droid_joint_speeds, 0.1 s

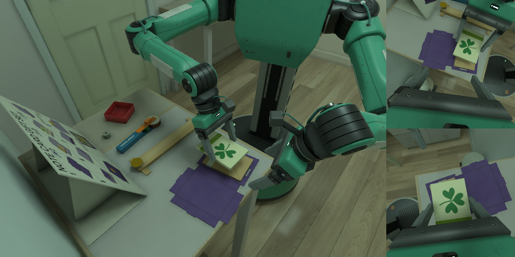R joints 86 23 -86 89 -90 68 -12, 644 25 75, 11 39 -91, 97 -22 2, 88. L joints 63 26 -36 77 -99 100 -51, 702 158 123, 1 -55 -84, -100 0 -1, 107. Torso joints 518. Base. Camera 1087 213 598, -61 -39 -68, -50 86 -5

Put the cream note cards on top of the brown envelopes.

[-0.17, -0.12, 0.02, -0.19, 0.16, 0.00, -0.60, 0.24, 0.32, -0.19, -0.35, -0.71, -0.28, 0.05, -0.52, 0.03, 0.000, 0.000, 0.000, 0.00]
